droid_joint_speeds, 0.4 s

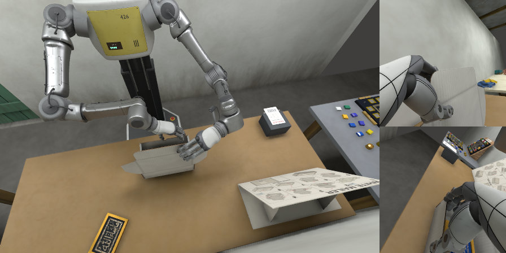R joints 58 22 -73 102 55 -50 8, 529 151 78, 1 6 -100, 15 99 6, 86, tips 11 8 135, 24 119 131, 7 101 135, -11 104 131. L joints 29 36 -4 91 106 -57 -27, 696 192 244, 8 -82 -57, -63 40 -66, 37, tips 14 -24 134, 25 -77 136, 7 -77 136, -12 -78 131. Torso joints 833. Base. Camera 1005 153 877, -54 11 -83, 20 98 0

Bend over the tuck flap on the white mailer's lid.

[0.00, 0.00, 0.00, 0.01, -0.01, 0.00, 0.01, 0.26, -0.003, -0.046, -0.002, 0.001, -0.018, 0.002, -0.001, 0.010, 0.000, 0.000, 0.000, 0.000, 0.07, -0.20, 0.26, -0.36, 0.40, -0.49, -0.92, 0.64, 0.000, 0.000, 0.000, 0.000, 0.000, 0.000, 0.000, 0.000, 0.000, 0.000, 0.000, 0.000, 0.000, 0.000, 0.000, 0.000]
